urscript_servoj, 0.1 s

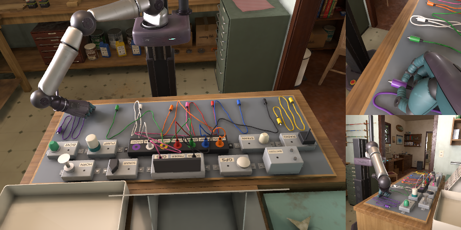R joints 49 88 15 39 -6 98 -118, 404 -332 917, -52 -3 -85, 2 100 -6, 3, tips 18 33 107, 18 56 109, 7 45 63, -10 42 57, -22 41 51. Torso joints 863. Base. Camera 1314 123 1708, -73 -4 -68, 0 100 -6
servoj([0.8525, 1.5292, 0.2660, 0.6754, -0.1082, 1.7075, -2.0526])
rq_move(248)
set_thumb([0.018, 0.033, 0.107])
set_index([0.018, 0.056, 0.109])
set_middle([0.007, 0.045, 0.063])
set_ring([-0.010, 0.042, 0.057])
set_little([-0.022, 0.041, 0.051])
set_torso([0.863])
set_base([0.000, 0.000, 0.0000])

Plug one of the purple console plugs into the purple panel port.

servoj([0.9176, 1.2959, 0.3304, 0.9966, -0.0304, 1.4421, -2.0081])
rq_move(255)
set_thumb([0.019, 0.047, 0.099])
set_index([0.021, 0.040, 0.099])
set_ring([-0.011, 0.042, 0.057])
set_little([-0.022, 0.042, 0.051])
set_base([0.000, 0.000, -0.0003])
